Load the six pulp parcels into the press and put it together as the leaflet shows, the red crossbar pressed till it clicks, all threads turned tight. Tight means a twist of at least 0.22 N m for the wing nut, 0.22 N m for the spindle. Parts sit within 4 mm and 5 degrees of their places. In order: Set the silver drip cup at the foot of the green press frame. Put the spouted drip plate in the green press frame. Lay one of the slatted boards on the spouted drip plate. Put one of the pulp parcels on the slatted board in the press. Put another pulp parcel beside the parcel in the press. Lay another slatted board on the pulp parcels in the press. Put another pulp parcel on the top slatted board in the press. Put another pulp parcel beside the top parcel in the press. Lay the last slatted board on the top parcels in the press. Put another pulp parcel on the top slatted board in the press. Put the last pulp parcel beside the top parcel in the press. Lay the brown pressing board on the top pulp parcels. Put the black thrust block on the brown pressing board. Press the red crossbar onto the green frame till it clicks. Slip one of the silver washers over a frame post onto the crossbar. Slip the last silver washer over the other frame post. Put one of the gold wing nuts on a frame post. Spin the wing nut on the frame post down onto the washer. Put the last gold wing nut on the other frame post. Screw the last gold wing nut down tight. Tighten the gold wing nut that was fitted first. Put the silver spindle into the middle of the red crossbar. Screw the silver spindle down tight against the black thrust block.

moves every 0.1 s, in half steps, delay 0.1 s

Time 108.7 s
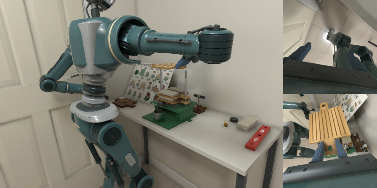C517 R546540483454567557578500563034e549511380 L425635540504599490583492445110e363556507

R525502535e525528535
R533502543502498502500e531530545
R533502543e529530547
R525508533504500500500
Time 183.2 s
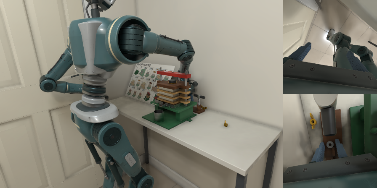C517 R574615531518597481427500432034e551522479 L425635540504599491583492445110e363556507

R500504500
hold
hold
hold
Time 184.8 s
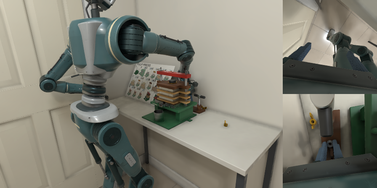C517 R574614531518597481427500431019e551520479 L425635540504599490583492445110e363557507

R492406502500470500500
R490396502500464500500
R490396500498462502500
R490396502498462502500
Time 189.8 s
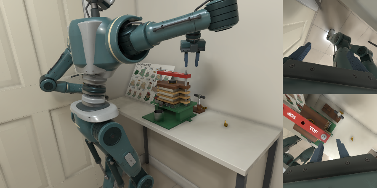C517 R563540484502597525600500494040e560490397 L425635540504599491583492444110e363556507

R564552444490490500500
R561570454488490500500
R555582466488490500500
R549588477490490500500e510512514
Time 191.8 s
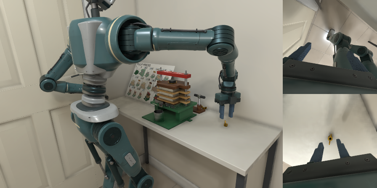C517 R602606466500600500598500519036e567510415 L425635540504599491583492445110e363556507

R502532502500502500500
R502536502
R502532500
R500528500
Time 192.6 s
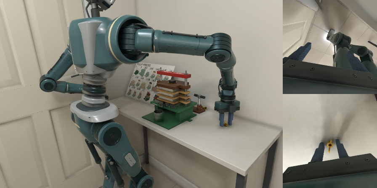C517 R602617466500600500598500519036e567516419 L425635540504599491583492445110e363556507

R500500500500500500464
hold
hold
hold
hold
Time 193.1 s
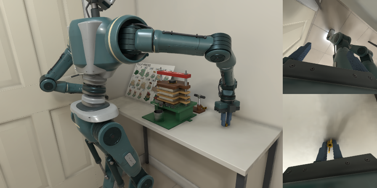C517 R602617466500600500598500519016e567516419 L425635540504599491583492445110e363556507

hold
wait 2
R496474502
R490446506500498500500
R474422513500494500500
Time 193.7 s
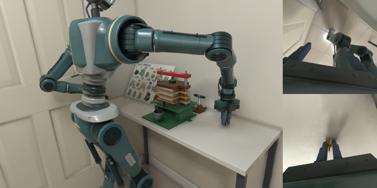C517 R602613467500600500598500519016e567514418 L425635540504599490583492445110e363556507

R459414521500492500500
R451410525500490500500e497452472
R449410527500490502500e495456480
R447410527500490502500e494462484
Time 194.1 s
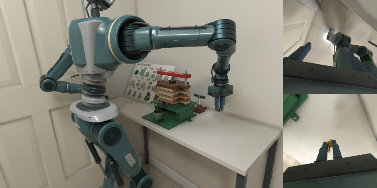C517 R591592472501600501597499526016e566502410 L425635540504599491583492445110e363556507

R447410527498490502500
R447410527498490502500
R447408527500490500500
R447410527500490500500
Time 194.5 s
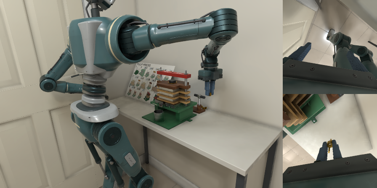C517 R581575477500600500595500533016e565497408 L425635540504599490583492445110e363556507

R449410527500490502500
R447410529500490502500e496460508
R447410527500488502500
R445414526500488500500
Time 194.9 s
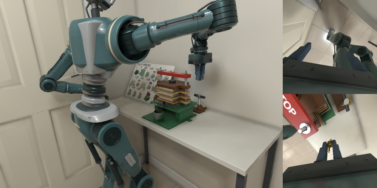C517 R568553483500600500591500541016e564488409 L425635540504599490583492444110e363557507

R447424527500488500500
R457452523500490500500
R472480515500492502500
R486498508500494502500
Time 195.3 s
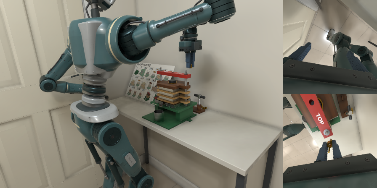C517 R559542487500600500588500548016e564483413 L425635540504599490583492445110e363556507

hold
hold
hold
R494504516
R487508528498500500500
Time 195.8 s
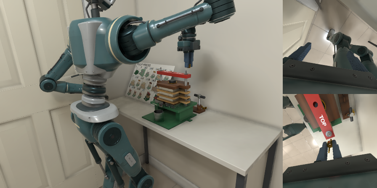C517 R559542488500600500587500549016e564483413 L425635540504599491583492444110e363556507

R487512526
R492514514
R498512502
R500512496e498494500
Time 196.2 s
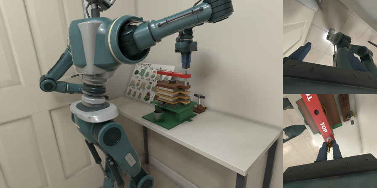C517 R556544492500600499587501549016e565482419 L425635540504599490583492445110e363556507

R500512498e498494500
R500510500e500500502
R500510500e502506502
Re502506502
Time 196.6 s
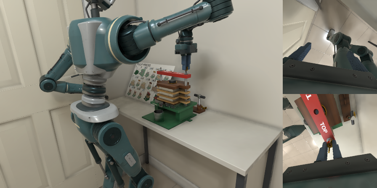C517 R556546492500600499587500549016e565482419 L425635540504599491583492444110e363556507

hold
hold
R502508502
R502508504
R500506504500500500500
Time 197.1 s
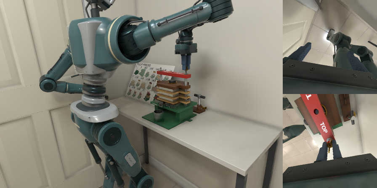C517 R556546492500600499587501549016e565482419 L425635540504599491583492444110e363556507

R498506502
R498506500
R498506498
R500506498
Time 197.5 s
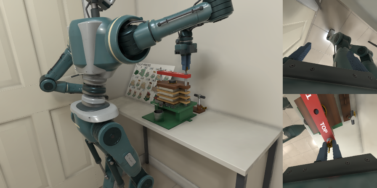C517 R556547492500600499587500549016e565482419 L425635540504599490583492445110e363556507

R504502498
R506500502
R504500504
R502500506
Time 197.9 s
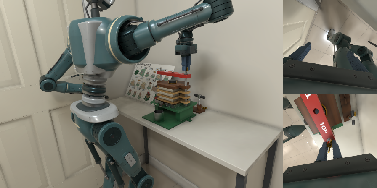C517 R556547492499600499587501549016e565483419 L425635540504599491583492445110e363556507

R500500508
R498500508
R496498506
R496498502
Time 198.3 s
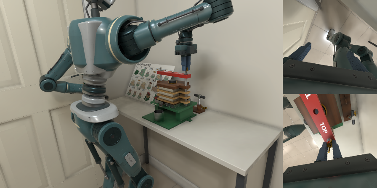C517 R556547492500600498587501549016e565482420 L425635540504599491583492444110e363556507

R496498500
R496498498
R500498496
R502498496
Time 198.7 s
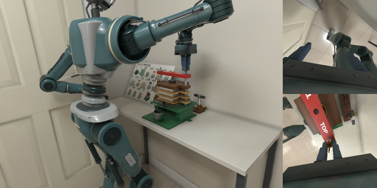C517 R556547492500600499587500549016e565483418 L425635540504599490583492445110e363556507

R504500496
R506500498
R508500500
R508500502
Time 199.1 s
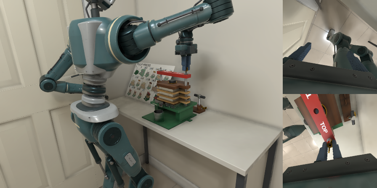C517 R556547492499600499587501549016e565483418 L425635540504599490583492445110e363556507

R506500504
R504500504
R502500502
R500500502
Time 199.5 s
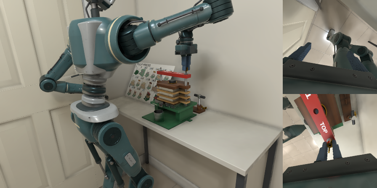C517 R556547492499600499587501549016e565483419 L425635540504599491583492444110e363556507

hold
hold
hold
R502506500
R500514500
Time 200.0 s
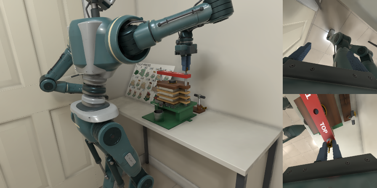C517 R556547492500600499587501549016e565483419 L425635540504599491583492444110e363556507

R500516500
R500512500500506500500
R502506500500532500500
R502504502500562500500
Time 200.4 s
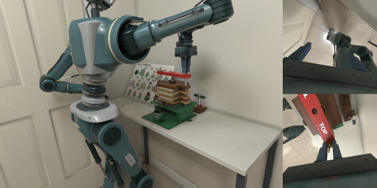C517 R556549492500600499589501545016e565484419 L425635540504599491583492445110e363556507

R502504500500586498500e498492502
R502504500500602498500
R502504500500608498500e496488502
R502504500500610498500
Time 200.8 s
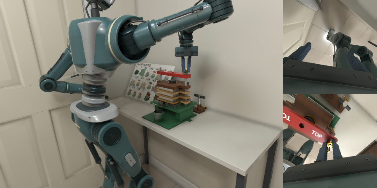C517 R556549492499600499598501482016e565483419 L425635540504599491583492444110e363556507

R502502500500608498500
R502502500500608498500e496488500
R502502500500610498500
R502502500500608498500
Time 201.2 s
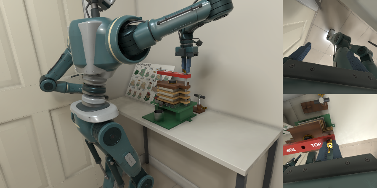C517 R556549492499600500547501412016e564480419 L425635540504599491583492445110e363556507

R502502500500608498500e496486502
R500502500500608498500
R500502500500608498500
R500500500500604498500e494484504
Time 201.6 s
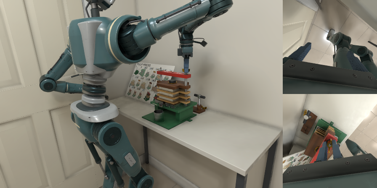C517 R556549492499600501479501402016e564478419 L425635540504599491583492444110e363556507

R500500500500594500500
R502500500500578500528
R502500500498546500500
hold
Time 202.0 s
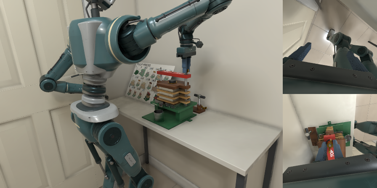C517 R556549492499600502425501433025e563475419 L425635540504599491583492445110e363556507

hold
hold
hold
R500500502
R506496506500500498500
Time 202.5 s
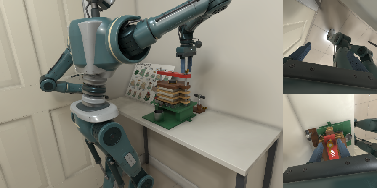C517 R556549492499600501423500436044e563475419 L425635540504599491583492445110e363556507

R512494512498500498500
R510494510
hold
hold
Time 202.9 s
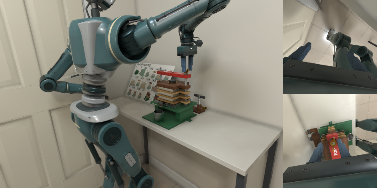C517 R558548494500600500423500436044e563474421 L425635540504599490583492445110e363556507

hold
R485502518500484500500
R475502537500468500500
R491500546500462500500
R515500544500462500500
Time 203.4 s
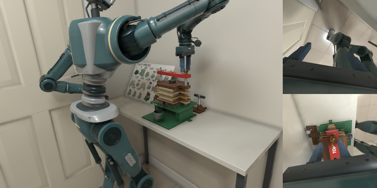C517 R555549499500600500434500425044e563474428 L425635540504599491583492445110e363556507

R531502525500462502500
R538500505500460500500
R538500485500460500500e503508480
R533500475502462500500e501506470
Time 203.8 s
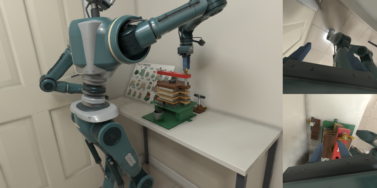C517 R560549503500600500455499411044e564476430 L425635540504599490583492445110e363556507

R511502462500462500500
R487502456500462500500
R465500465500462500500
R450500483500462500500
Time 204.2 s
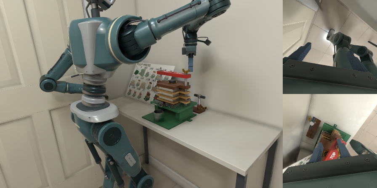C517 R563549496500600500482500402044e564478423 L425635540504599490583492445110e363556507

R442500498498460500500
R440500508498460502500
R453500527500462502500
R475502541500464502500
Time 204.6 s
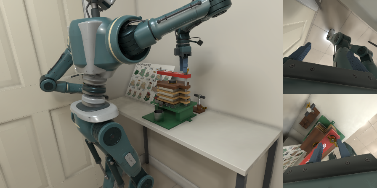C517 R550549495500600500516500401044e564477425 L425635540504599491583492444110e363556507

R501502542500462500500
R521500533500462500500
R533500521502462500500e502504510
R540500509502462500500
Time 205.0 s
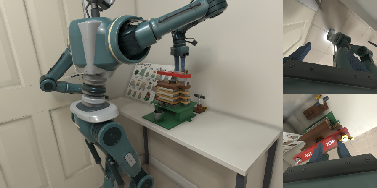C517 R551549502500600500543500410044e565478431 L425635540504599491583492444110e363556507

R536500485500460500500
R525500463500460500500
R503500450500462500500
R481500449500462500500
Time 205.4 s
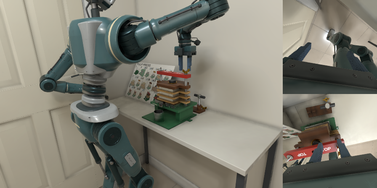C517 R557549498500600500567500426044e565480424 L425635540504599490583492445110e363556507

R465500453500460500500
R457500461498462502500
R452500483498462502500
R452500507500462500500
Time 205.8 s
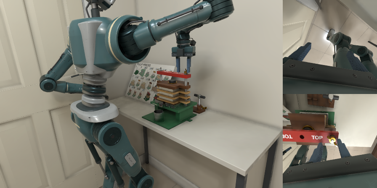C517 R551549490500600500584500445044e565482417 L425635540504599491583492445110e363556507

R467502527500462500500e501486538
R487502538500462502500e503492544
R507500540500462502500e503498540
R519500537500462500500
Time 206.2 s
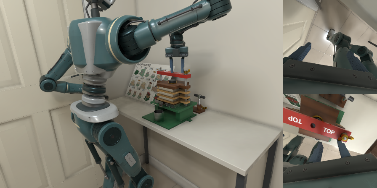C517 R545549494500600500596500471044e565480423 L425635540504599491583492444110e363556507

R535500519500462500500
R546500495500462500500
R541500469502462500500
R527502453500460500500
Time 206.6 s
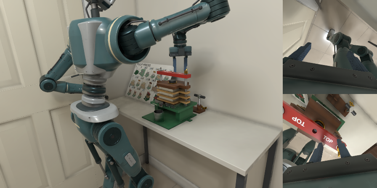C517 R551549498500600500600500500044e566482426 L425635540504599490583492445110e363556507

R512502444500460500500
R502500442500462500500
R481500451500462500500
R463500469500462500500
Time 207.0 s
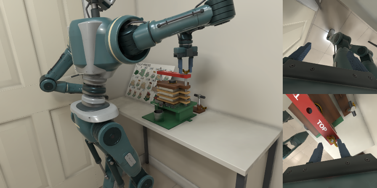C517 R555549487500600501596500529044e565485413 L425635540504599490583492445110e363556507

R460500493498462500500
R464500515498462502500e505488528
R473500531498462502500e507484542
R483500538500460500500
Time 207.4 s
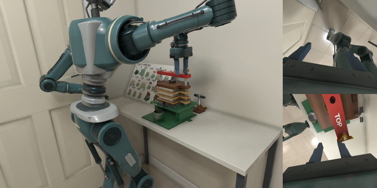C517 R548549484500600500584500555044e564485412 L425635540504599491583492444110e363556507

R509500538500462500500
R533502531500462500500
R546502509502462500500
R546500489502464500500
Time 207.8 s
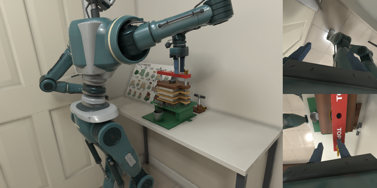C517 R549550491500600500564500577044e566485420 L425635540504599491583492445110e363557507

R532500483500478500500
hold
hold
hold
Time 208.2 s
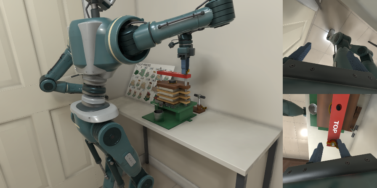C517 R555550490500600500550500586044e566487416 L425635540504599490583492445110e363557507

R500474496500500500500
R498450486500500500482
R493454450
R486476414e475508411
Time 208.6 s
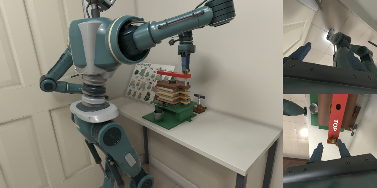C517 R555544488500600500550500586041e565485414 L425635540504599490583492445110e363557507

R487498396502502504500
R491514396504506508500
R501538408508514514500
R512556430511520520500
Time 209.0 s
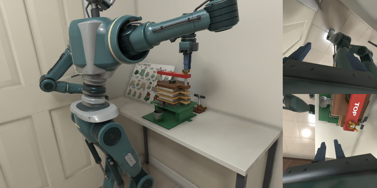C517 R553543468498600502552499585026e557491392 L425635540504599490583492444110e363556507

R527570471515526524500
R538576511519530525500
R543578543521530525500
R544576561523530523500
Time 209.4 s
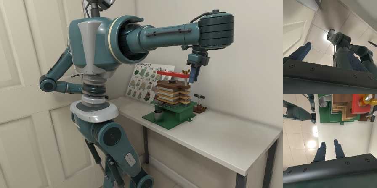C517 R558557461483597516567500574026e549502380 L425635540504599491583492445110e363556507

R548574571525528521500
R548570575525528519500e537498553
R548568577526528517500
R550568577528530515500
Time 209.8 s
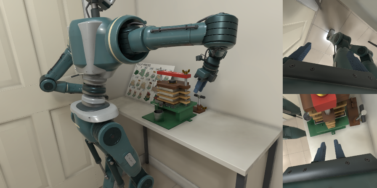C517 R569574477472587540582501557026e558502392 L425635540504599491583492444110e363556507

R550570577530530515500
R552568578532528513500
R552568578532528511500
R552566578532528511500
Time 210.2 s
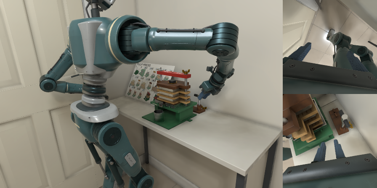C517 R579587491473575560591500540026e563510401 L425635540504599491583492445110e363556507

R552564580532528509500
R548562575530528507500
R540550563526524505500
R529536545520516503500
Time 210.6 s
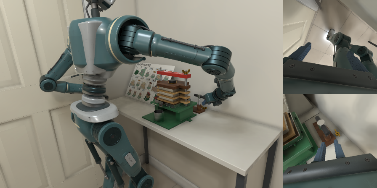C517 R591602507483558580598500521026e563528413 L425635540504599491583492445110e363556507

R515518526512510500500
hold
hold
hold
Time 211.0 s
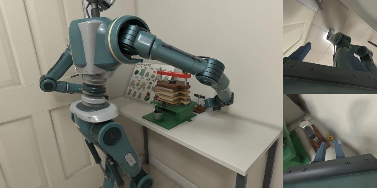C517 R595607512489550586599500513026e561537418 L425635540504599491583492445110e363556507

hold
hold
R499508518
R501518534
R501520534
